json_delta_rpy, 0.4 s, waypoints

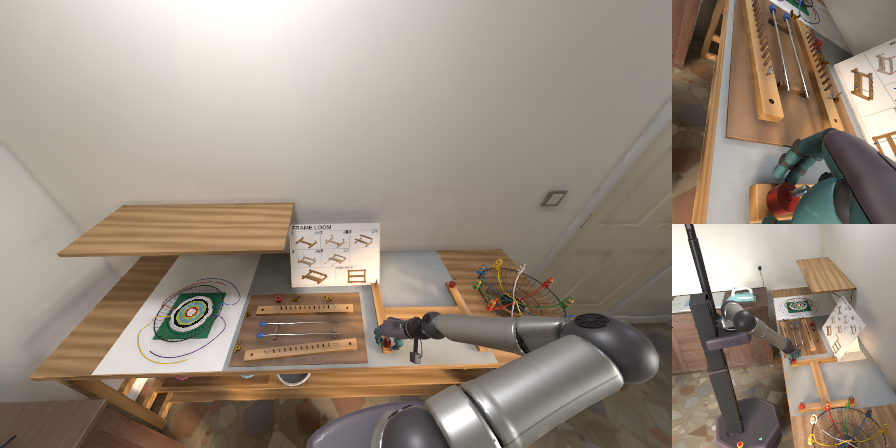R 377 -123 38, 0 0 -100, 63 77 0, 36, tips 14 21 125, 24 73 126, 6 73 125, -10 41 64, -21 39 58. Base. Camera 27 135 890, 78 -15 -60, -19 -98 0

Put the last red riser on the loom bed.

{"arm": {"position": {"x": 0.5, "y": 0.6, "z": 9.1}, "thumb": {"thumb_x": 0.1, "thumb_y": 0.1, "thumb_z": 0.0}, "index": {"index_x": 0.0, "index_y": 0.4, "index_z": -0.4}, "middle": {"middle_x": 0.0, "middle_y": 0.1, "middle_z": 0.0}, "ring": {"ring_x": 0.0, "ring_y": -1.0, "ring_z": 1.9}, "little": {"little_x": -0.1, "little_y": 0.0, "little_z": 2.3}}, "base": {"forward": -0.1, "left": 0.0, "turn_left": 0.0}}
